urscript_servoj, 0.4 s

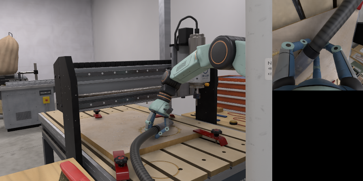R joints -34 60 47 25 71 -64, 476 474 49, -30 36 -89, 7 93 35, 14, tips 0 -29 145, 7 8 147, -5 -2 143. Torso joints 285. Camera -453 334 359, 97 20 -13, 20 -98 -3
servoj([-0.5958, 1.0488, 0.8229, 0.4318, 1.2468, -1.1210])
rq_move(229)
set_thumb([0.000, -0.029, 0.145])
set_index([0.007, 0.008, 0.147])
set_middle([-0.005, -0.002, 0.143])
set_torso([0.285])

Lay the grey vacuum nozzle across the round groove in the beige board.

servoj([-0.5946, 1.0424, 0.8272, 0.4319, 1.2481, -1.1213])
rq_move(88)
set_thumb([0.000, -0.060, 0.146])
set_index([0.046, 0.026, 0.146])
set_middle([-0.044, 0.026, 0.146])
